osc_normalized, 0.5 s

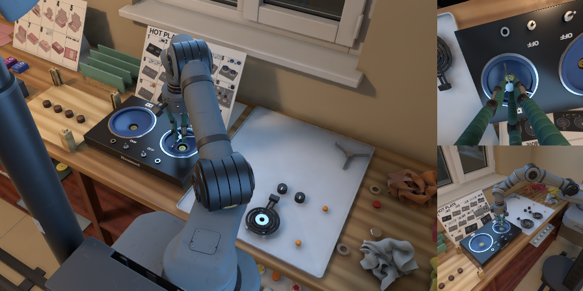R 538 379 89, -1 1 -100, -50 86 1, 20. Base. Camera -227 -198 982, 62 35 -70, 50 -87 1

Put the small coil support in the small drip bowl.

[-0.008, -0.005, -0.025, 0.000, 0.000, 0.000, 0.83, 0.000, 0.000, 0.000]
